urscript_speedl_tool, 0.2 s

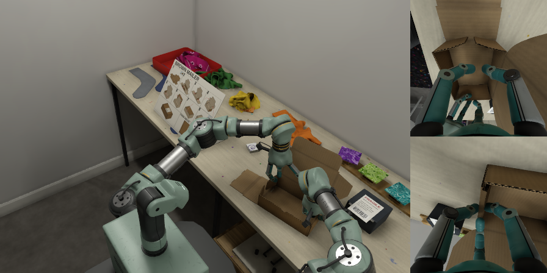R 435 915 685, 35 92 16, -42 0 91, 15, tips 0 -6 145, 11 14 149, -18 14 135. L 313 875 830, 14 99 -5, 18 3 98, 79, tips 0 16 147, 14 -8 147, -96 -56 128. Base. Camera 984, 2 63 77, 100 -3 0

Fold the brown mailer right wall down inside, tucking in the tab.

speedl(in_tool([0.000, 0.000, 0.000, 0.00, 0.00, 0.00]), a=5) # right
rq_move(254) # right
set_thumb([0.000, 0.000, 0.000]) # right
set_index([0.000, 0.000, 0.000]) # right
set_middle([0.000, 0.000, 0.000]) # right
speedl(in_tool([-0.057, -0.053, 0.196, -0.04, 0.05, -0.04]), a=5) # left
rq_move(113) # left
set_thumb([0.000, 0.000, 0.000]) # left
set_index([0.000, 0.000, 0.000]) # left
set_middle([0.000, 0.000, 0.000]) # left
set_base([0.000, 0.000, 0.00])
